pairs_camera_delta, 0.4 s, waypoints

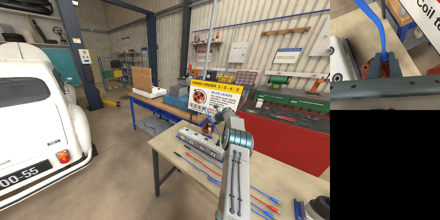R 372 105 954, -28 36 89, 91 -18 36, 14. Base. Camera 655, 0 -90 -43

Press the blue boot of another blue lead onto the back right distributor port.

position x=+3 y=-5 z=-9 rotation rx=+0.3 ry=+0.1 rz=+0.0 grip=+15 | base forward=+0 left=+0 turn_left=+0.0
